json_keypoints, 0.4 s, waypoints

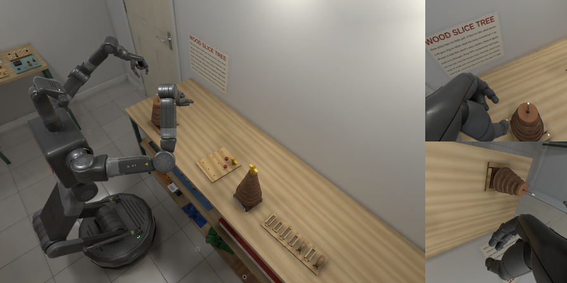R 599 -183 373, 85 -12 -51, -22 79 -57, 19, tips 15 30 125, 23 63 125, 7 64 126, -10 40 66, -21 39 60. L 550 205 362, -3 -41 -91, -100 9 0, 20, tips 15 -23 124, 15 -71 125, 7 -43 74, -10 -41 66, -21 -39 60. Base. Camera 25 -1057 1253, 42 51 -75, 77 -64 0
{"right": {"points": [496.2, -168.9, 433.4, 603.0, -198.7, 383.6, 594.4, -168.2, 361.7], "thumb": [15.0, 29.9, 124.7], "index": [23.4, 63.2, 125.3], "middle": [6.7, 63.7, 125.6], "ring": [-9.9, 39.9, 65.9], "little": [-21.4, 38.8, 59.8]}, "left": {"points": [553.6, 254.5, 471.6, 529.8, 207.1, 362.2, 569.3, 203.4, 362.3], "thumb": [15.5, -22.6, 124.1], "index": [15.0, -71.4, 125.1], "middle": [6.6, -43.3, 73.9], "ring": [-9.6, -40.6, 65.6], "little": [-21.0, -39.2, 59.8]}, "base": [0.0, 0.0, 0.000]}

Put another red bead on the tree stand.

{"right": {"points": [497.8, -174.0, 432.0, 604.6, -203.2, 381.9, 595.8, -172.7, 360.2]}, "left": {"points": [555.1, 249.7, 471.7, 531.1, 202.7, 362.1, 570.6, 199.1, 362.2]}, "base": [16.5, -59.6, -0.001]}
